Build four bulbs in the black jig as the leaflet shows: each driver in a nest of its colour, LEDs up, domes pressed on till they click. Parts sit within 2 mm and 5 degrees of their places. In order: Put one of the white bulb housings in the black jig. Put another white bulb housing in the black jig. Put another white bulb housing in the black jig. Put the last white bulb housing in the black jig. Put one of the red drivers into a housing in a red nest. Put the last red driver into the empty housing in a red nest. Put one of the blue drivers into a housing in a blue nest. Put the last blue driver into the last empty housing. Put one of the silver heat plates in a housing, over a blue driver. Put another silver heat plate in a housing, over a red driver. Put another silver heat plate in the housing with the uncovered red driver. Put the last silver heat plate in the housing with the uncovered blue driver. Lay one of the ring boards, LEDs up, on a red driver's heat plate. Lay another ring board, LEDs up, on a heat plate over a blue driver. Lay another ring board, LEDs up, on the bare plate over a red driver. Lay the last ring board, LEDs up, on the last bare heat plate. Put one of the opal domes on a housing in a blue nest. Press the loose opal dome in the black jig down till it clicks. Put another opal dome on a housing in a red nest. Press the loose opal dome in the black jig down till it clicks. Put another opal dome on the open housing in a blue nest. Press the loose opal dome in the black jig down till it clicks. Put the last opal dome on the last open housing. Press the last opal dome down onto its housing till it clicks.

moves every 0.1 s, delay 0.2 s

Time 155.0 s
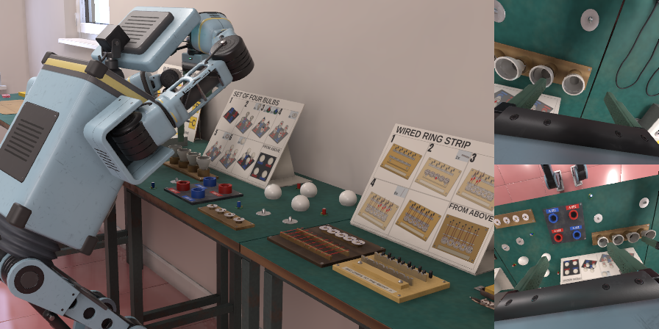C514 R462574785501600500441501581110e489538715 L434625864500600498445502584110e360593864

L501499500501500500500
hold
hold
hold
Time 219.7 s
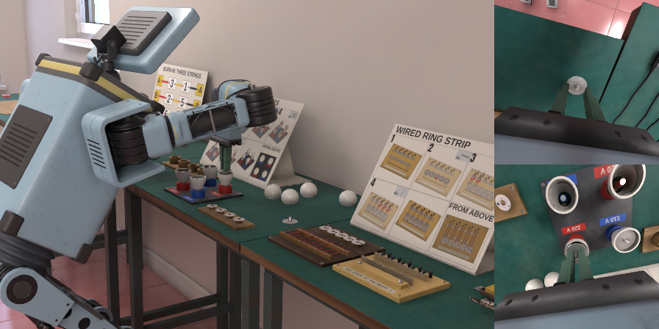C514 R484629769500600500447500585008e505568695 L406646845500600500447500585029e329589845

Le499500500
R500501500 L500500500
L500500500500500500472
hold
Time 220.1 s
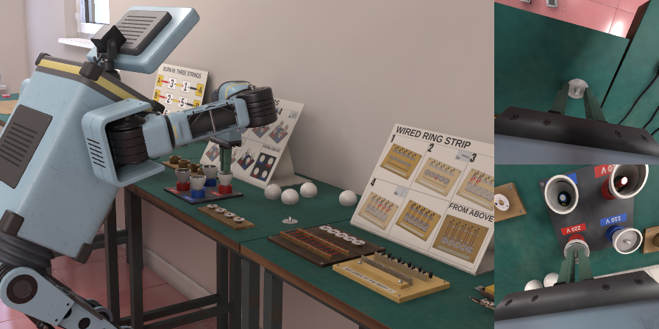C514 R484629769500600500447500585008e505568695 L407648845500600500447500585029e329589845

L500500500
hold
hold
hold
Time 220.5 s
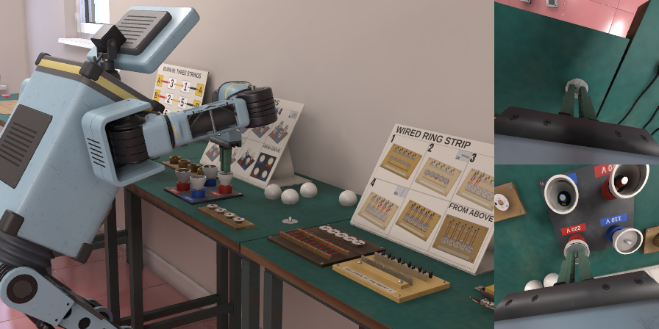C514 R484630769500600500447500585008e505568695 L407648845500600500447500585009e329589845

R500503500
R500505500
R500507500
R500506500
R500504500
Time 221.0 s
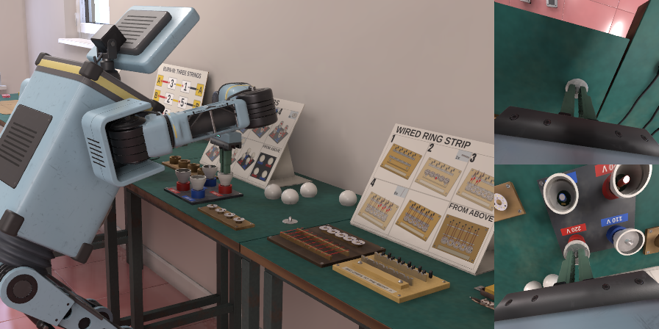C514 R484631769500600500447500585008e505568695 L407648845500600500447500585009e329589845

hold
hold
hold
R500500500500500500510
R500500500500500500505
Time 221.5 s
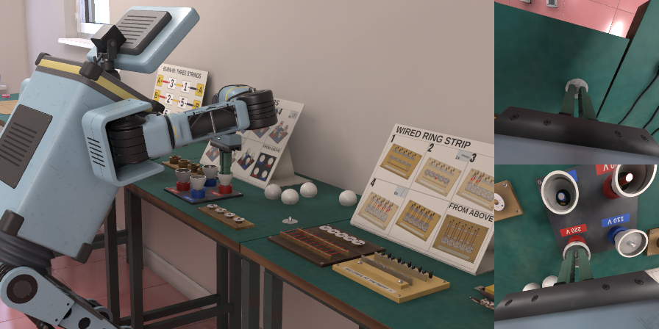C514 R484633769500600500447500585008e506569695 L407648845500600500447500585009e329589845

hold
hold
R500493499 L502495497
R501482498 L505486492
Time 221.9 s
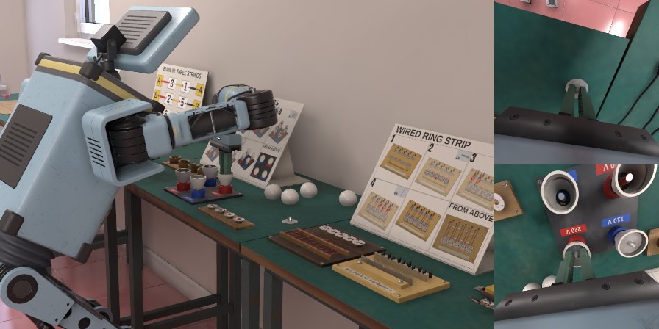C514 R484633769500600500447500585013e506569695 L407648845500600500447500585009e329589845

R508480489e502488488 L511481482
R519489473e508491471 L518482470
R527499462500500500515 L524484462
R530504459 L527486459e536497507
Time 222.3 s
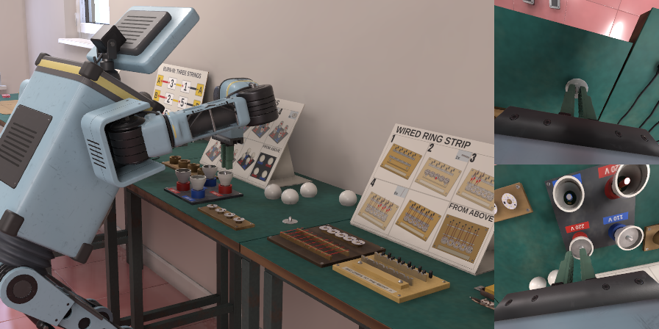C514 R487626765500600500447500585013e506566692 L410642840500600500446500584009e332588846

R529506459 L526488459
R528506459 L525488459
R528507459e503506457 L526488459
R529508460e500504459 L527488459
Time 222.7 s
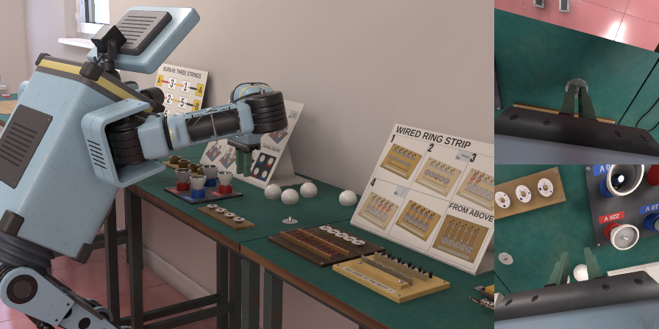C514 R499628747500600500447500585028e511567673 L422636822500600500446500584009e347588849

R529508460 L526489459
R528508460 L526489458e548493492
R528509460 L526489458e549491488
R528510460 L526490459e548493485
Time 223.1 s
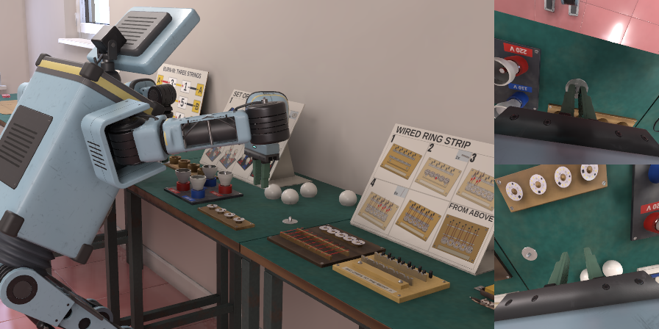C514 R512631729500600500447500585028e511571654 L433631803500600500446500584009e368587848

R528510460 L526491459e547495482
R528510462 L525492460499500500500e544494479
R522513469 L521497467
R514515480 L514505478
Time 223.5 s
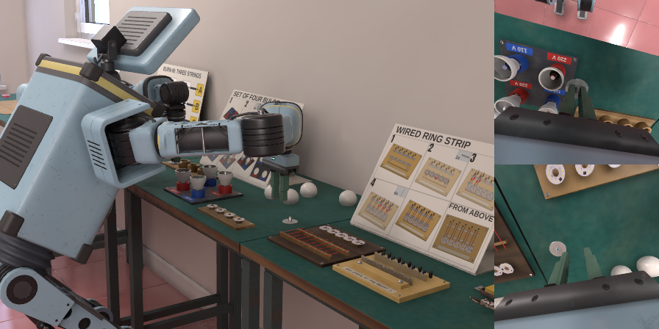C514 R524636711500600500447500585028e508575637 L445627785500600500447500584009e390584841

R507512490 L507508488
L503504496
hold
hold
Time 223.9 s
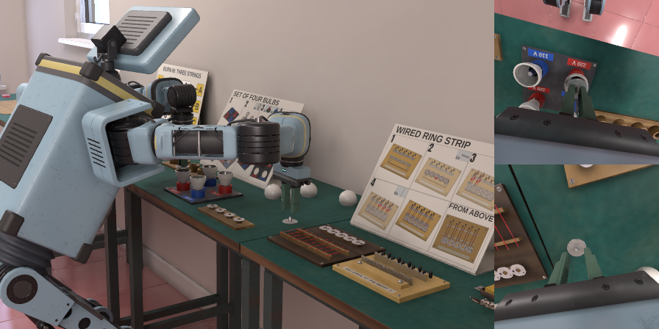C514 R530641703500600500446500584028e505578630 L450628776500600500446500584009e401584835

hold
R501511500 L500503500
R501521500 L500506500
R501518500 L501506500
R500508501
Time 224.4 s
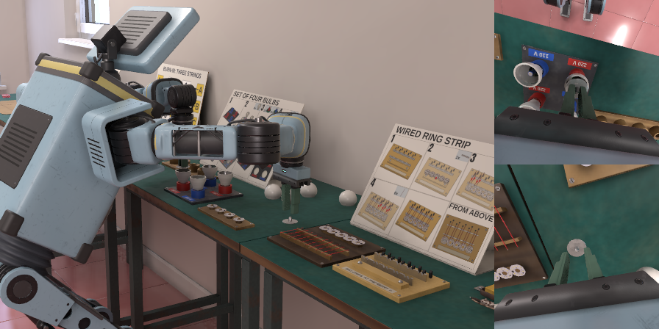C514 R530643703500600500447500585028e506578630 L450629776500600500446500584009e401584835

L500501500
R500501500
R500500500500500500471
R500500500
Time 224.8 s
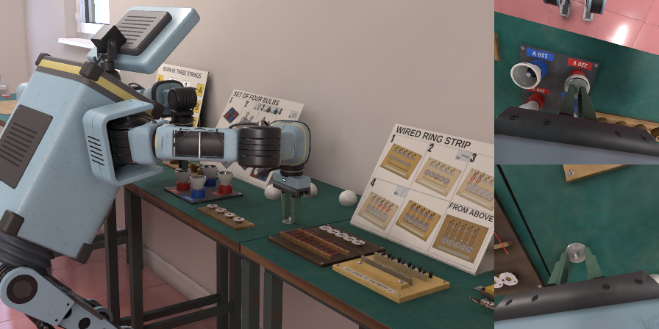C514 R530648703500600500447500585028e506580631 L450630776500600500446500584009e401585835

hold
hold
hold
hold
